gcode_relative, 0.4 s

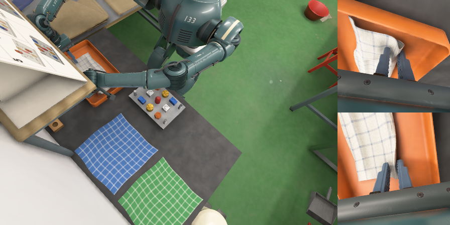R 497 -304 25, -9 35 -93, 98 -12 -14, 16. L 523 -114 27, -16 -32 -93, 98 -11 -13, 16. Base. Camera 696 305 800, -37 -11 -92, -62 77 16

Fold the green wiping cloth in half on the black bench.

T1 G91 G1 X5.7 Y-1.1 Z0.6 A0.0 B0.0 C0.0 S29.2
T2 G91 G1 X5.4 Y0.3 Z0.1 A0.0 B0.0 C0.0 S29.1
